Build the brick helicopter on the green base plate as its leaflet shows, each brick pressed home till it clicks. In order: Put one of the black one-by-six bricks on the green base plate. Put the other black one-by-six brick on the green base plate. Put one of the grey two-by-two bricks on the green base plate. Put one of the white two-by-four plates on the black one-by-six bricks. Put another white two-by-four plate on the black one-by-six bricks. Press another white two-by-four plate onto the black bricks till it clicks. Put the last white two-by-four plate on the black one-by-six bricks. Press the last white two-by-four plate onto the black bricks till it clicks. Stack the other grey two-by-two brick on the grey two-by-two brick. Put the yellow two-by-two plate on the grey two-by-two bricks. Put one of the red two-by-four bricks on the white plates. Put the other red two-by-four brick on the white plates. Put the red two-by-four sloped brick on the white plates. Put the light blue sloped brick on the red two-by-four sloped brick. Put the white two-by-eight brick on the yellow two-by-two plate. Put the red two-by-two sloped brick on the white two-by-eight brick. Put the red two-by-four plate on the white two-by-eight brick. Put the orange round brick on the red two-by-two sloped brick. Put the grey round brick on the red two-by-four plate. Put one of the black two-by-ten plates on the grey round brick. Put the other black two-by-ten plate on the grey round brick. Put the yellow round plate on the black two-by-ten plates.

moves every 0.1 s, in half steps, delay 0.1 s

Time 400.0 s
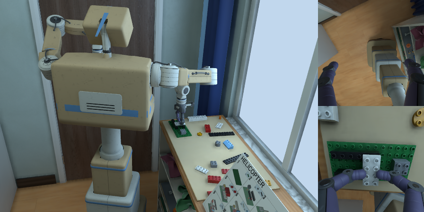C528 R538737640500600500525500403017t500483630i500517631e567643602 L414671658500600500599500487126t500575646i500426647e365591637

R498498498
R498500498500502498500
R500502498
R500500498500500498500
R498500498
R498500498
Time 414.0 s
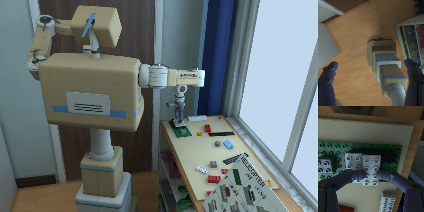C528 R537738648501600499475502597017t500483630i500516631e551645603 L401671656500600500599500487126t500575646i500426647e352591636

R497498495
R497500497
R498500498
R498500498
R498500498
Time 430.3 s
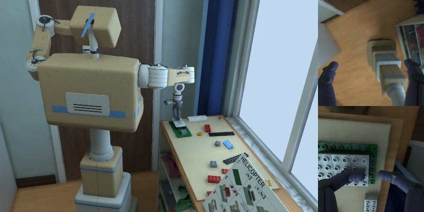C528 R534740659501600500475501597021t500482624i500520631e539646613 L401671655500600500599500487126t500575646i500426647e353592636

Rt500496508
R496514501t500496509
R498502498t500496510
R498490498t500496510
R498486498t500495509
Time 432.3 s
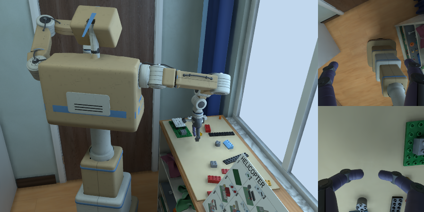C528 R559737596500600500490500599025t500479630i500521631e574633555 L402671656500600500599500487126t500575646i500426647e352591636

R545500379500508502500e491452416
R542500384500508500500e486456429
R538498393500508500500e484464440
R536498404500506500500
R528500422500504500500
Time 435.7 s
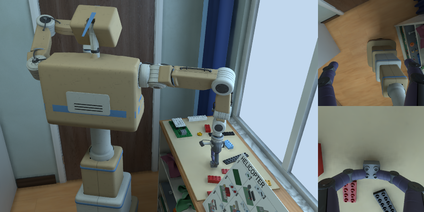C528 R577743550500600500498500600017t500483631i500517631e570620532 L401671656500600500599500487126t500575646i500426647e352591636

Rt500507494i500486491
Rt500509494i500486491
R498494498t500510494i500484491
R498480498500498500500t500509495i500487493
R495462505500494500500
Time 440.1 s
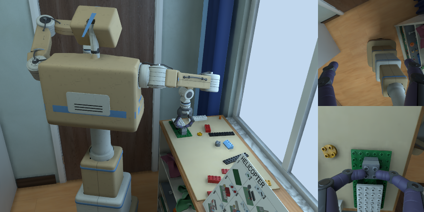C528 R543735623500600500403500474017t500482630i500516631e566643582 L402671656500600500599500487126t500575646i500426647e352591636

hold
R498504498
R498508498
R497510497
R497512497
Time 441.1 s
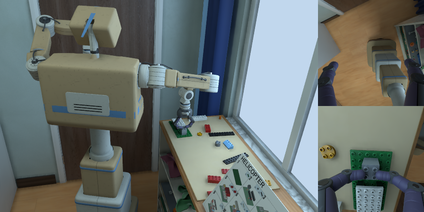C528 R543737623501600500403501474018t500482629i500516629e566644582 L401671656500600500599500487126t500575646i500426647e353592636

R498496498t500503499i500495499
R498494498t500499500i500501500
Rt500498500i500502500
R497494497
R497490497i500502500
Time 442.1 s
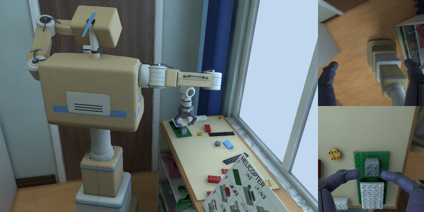C528 R546730620501600500401501485037t500473630i500526630e569638578 L401671656500600500599500487126t500575646i500426647e352591636

R573506396500588500500
R576512393500592500500
R575514395500592502500
R573514396500590500500
R576514393500592500500
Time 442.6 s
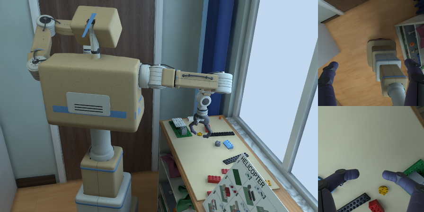C528 R566732593500600500421500562040t500471630i500528631e574630551 L402671656500600500599500487126t500575646i500426647e352592636

R574512393502590500500
R576512391502592500500
R575512395500590500500
R569512405500582500500
R557510417500570498500
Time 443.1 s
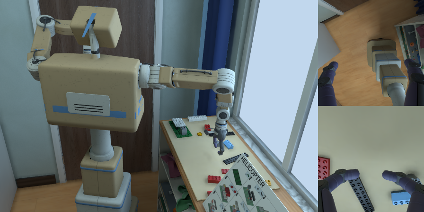C528 R586736566499600500494500600040t500471630i500528631e572621536 L401671656500600500599500487126t500575646i500426647e352592636

R544506433502556498500
R529504455502538500500
R518502469500526500500
R507500486500512498500
hold
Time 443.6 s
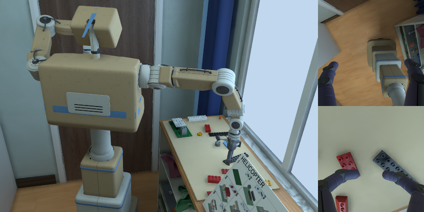C528 R598739550499600500540500592040t500471630i500528631e571621534 L401671656500600500599500487126t500575646i500426647e352592636

R498496498
R498496498500500500500
hold
hold
hold
B495496500
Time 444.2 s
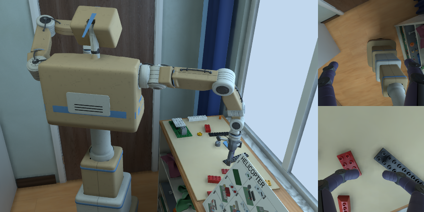C528 R598739550500600500541500591040t500471630i500528631e571621534 L402671656500600500599500487126t500575646i500426647e352592636

B488489500
B480482501
B473476501
B468471501
B466469501
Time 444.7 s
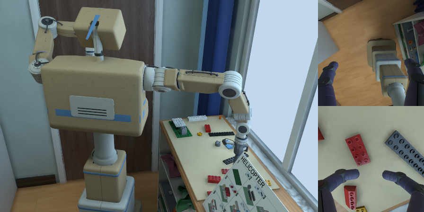C528 R607739537500600500541500591040t500471630i500528631e580621522 L410671643500600500599500487126t500575646i500426647e361591623

B465468501
B467470501
B473475501
B480482500
B487489500
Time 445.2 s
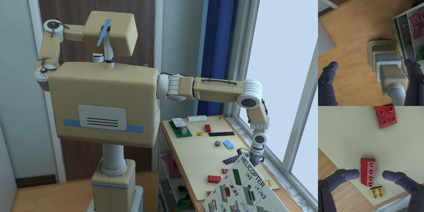C528 R619739522500600500541500591040t500471630i500528631e590621507 L421671626500600500599500488126t500575646i500426647e371592608

hold
hold
hold
hold
hold
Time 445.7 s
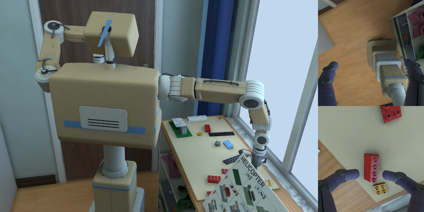C528 R620739520500600500541500591040t500471630i500528631e593621503 L422671625500600500599500488126t500575646i500426647e373592604

hold
hold
hold
hold
hold
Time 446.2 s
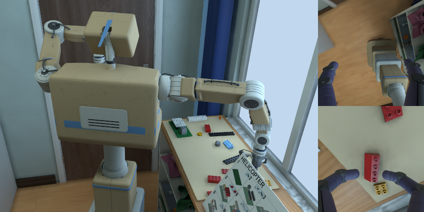C528 R620739520500600500541500591040t500471630i500528631e593621504 L422671625500600500599500488126t500575646i500426647e373592604

R500512498
R502526498
R503530497
R502528498
R500520498
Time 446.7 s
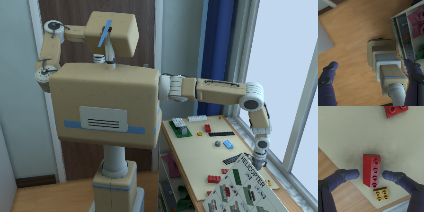C528 R621745520500600500541500591040t500471630i500528631e594626508 L423671625500600500599500488126t500575646i500426647e373592604

R498512498
R499504496
hold
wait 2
Rt500508500i500495500
hold
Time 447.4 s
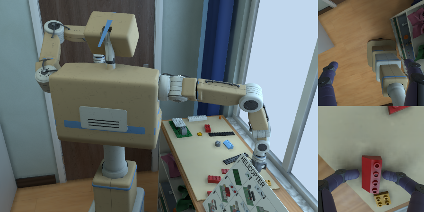C528 R621747520500600500541500591040t500471630i500528630e594627510 L422671625500600500599500488126t500575646i500426647e373592604

hold
Ri500495500
Rt500498499i500498499
Rt500500498i500494497
Rt500503497i500491495
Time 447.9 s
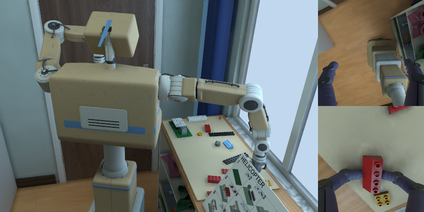C528 R621747520500600500541500591029t500477630i500523630e594627510 L422671625500600500599500488126t500575646i500426647e373592604

Rt500505498i500492497
R496488499t500506498i500492498
R494470501t500507498
R488470509i500492498
R475488518i500491497
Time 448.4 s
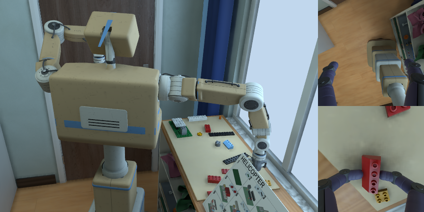C528 R620744520500600500541500591026t500478630i500521630e594626508 L422671625500600500599500488126t500575646i500426647e373592604

R472506520t500507497
R481514514i500490496
R491514504
R496510499
R498504498
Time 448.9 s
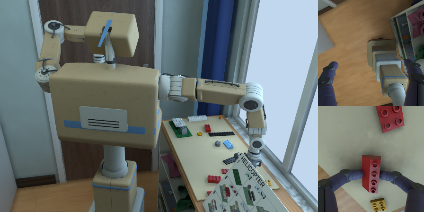C528 R616747524500600500541500591026t500479629i500521630e594626509 L422671625500600500599500488126t500575646i500426647e373592604

R498504498
hold
hold
hold
Rt500503499i500494498
R498500500t500500501i500499500
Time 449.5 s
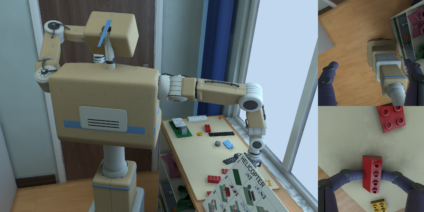C528 R616747523500600500541500591026t500479628i500522630e594626509 L422671625500600500599500488126t500575646i500426647e374592604

Rt500498500i500502500
Rt500496501i500504500
Rt500495501i500504500
hold
Ri500503500
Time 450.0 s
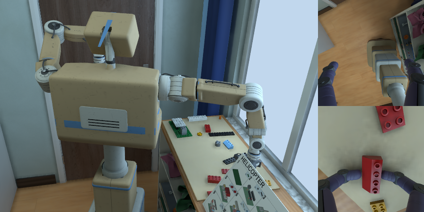C528 R616748524500600500541500591034t500475629i500525630e594627509 L423671625500600500599500488126t500575646i500426647e374592604

Rt500499499i500503500
Ri500502500
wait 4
R498494498
Rt500500501
R498494498t500499501
R498488498t500499501
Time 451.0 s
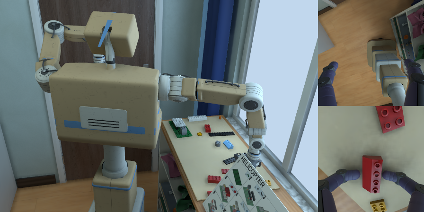C528 R616747524500600500541500591038t500473629i500528630e594626509 L422671625500600500599500488126t500575646i500426647e373592604

R500476498t500499501
R498466498
R498460498
R498462498t500505500i500495500
R498472498
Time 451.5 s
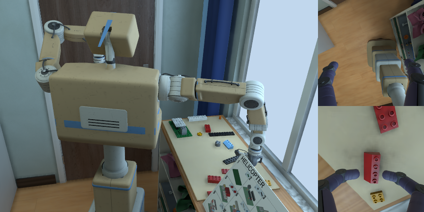C528 R616739524500600500541500591038t500473630i500527630e593621504 L422671625500600500599500488126t500575646i500426647e373592604

R502484498500508500500t500505500
R511492495500520500500i500496500
R525496493500542500500t500502500
R537498490500566500500t500497500i500500501
R547496490500582500500t500500499i500496499
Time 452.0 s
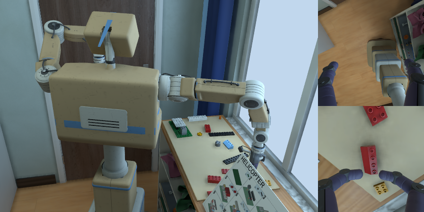C528 R620738523500600500560500580027t500478630i500521630e592621504 L422671625500600500599500488126t500575646i500426647e373592604

R553496488500590500500t500501500i500499500
R550496487500586500500t500503499i500496498
R545496488500578498500t500500501i500500501
R537496490500564498500t500501501i500501501
R529498494500550498500
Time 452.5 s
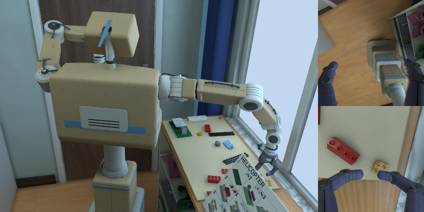C528 R633738520499600500599501517024t500478630i500519630e594626509 L422671625500600500599500488126t500575646i500426647e373592604

R523496493500540498500t500501500
R513496495500526498500
R505498497500514498500
R500504498
R498506498
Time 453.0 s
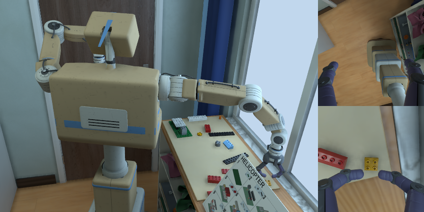C528 R638738520500600500600500490025t500479630i500520631e594629512 L422671625500600500599500488126t500575646i500426647e373592604

hold
hold
hold
R498508498
R498520498
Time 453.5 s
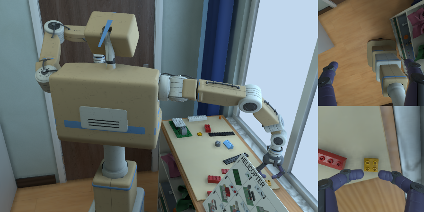C528 R638740519500600500600500491025t500479630i500520631e595630513 L422671625500600500599500488126t500575646i500426647e373592604

R500524498
R498520498502500500500
R498514498
R496508499
hold
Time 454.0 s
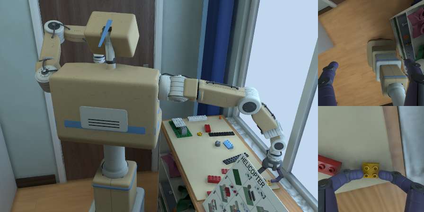C528 R638746519500600500600500491025t500479630i500520631e595635517 L422671625500600500599500488126t500575646i500426647e373592604

hold
R498496498
hold
hold
Rt500505500i500495500
hold
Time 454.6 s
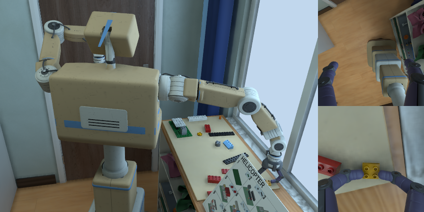C528 R638746519500600500600500491025t500479630i500520631e595635517 L422671625500600500599500488126t500575646i500426647e373592604

Ri500495500
Rt500503500i500495500
Rt500500499i500496498
Rt500504497i500491495
Rt500507494i500486491
Rt500509494i500485491
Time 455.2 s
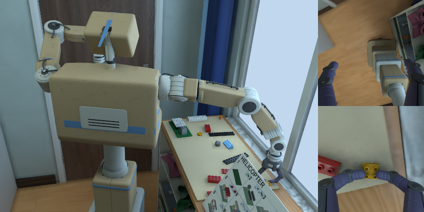C528 R638746519500600500600500491017t500482630i500516631e595635517 L422671625500600500599500488126t500575646i500426647e373592604

R498492498t500510494i500484491
R496476499t500510495
R489458506502496500500
R466450532500482500500
R439454560500466500500
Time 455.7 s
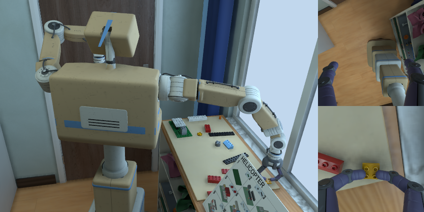C528 R638742520501600501600499492017t500482630i500516631e595631514 L422671625500600500599500488126t500575646i500426647e373592604

R420466583498456500500
R414482592498452500500
R412492595498448502500
R412494595500448502500
R410492595500448500500
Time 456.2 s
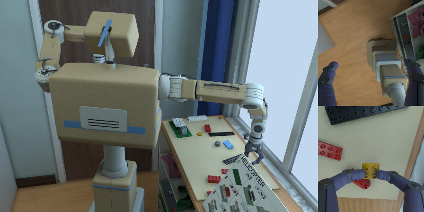C528 R619735541501600500595499530017t500482630i500515631e594626509 L422671625500600500599500488126t500575646i500426647e373592604

R408492596500448500500
R410492595500450502500
R410492595500450502500
R410492595500450500500
R410492595500448500500
